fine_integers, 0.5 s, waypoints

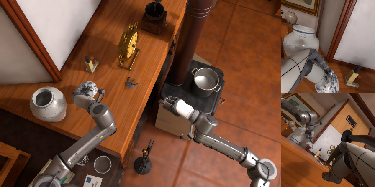R 584 302 1362, 14 81 -57, 10 56 82, 16, tips 15 28 134, 16 74 135, 7 47 80, -11 43 71. L 491 661 1455, 72 26 -64, 34 -94 0, 4, tips 16 -37 135, 17 -66 137, 7 -49 68, -11 -47 60. Camera 129 243 2596, 35 14 -93, 38 -93 1
58446,30210,136244,2396,27059,14138,1608,1481,2791,13444,1614,7366,13546,682,4671,8029,-1082,4305,7111,49133,66143,145478,-26740,-4699,-12562,435,1621,-3666,13474,1656,-6552,13708,721,-4890,6765,-1108,-4715,6033

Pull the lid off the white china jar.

58496,30196,136178,2411,27048,14136,1670,1507,2798,13447,1575,7433,13523,675,4660,8027,-1083,4296,7110,49168,66104,139677,-26816,-4636,-12569,0,1921,-7567,11674,2555,-2153,11308,713,-4860,6717,-1107,-4713,6040
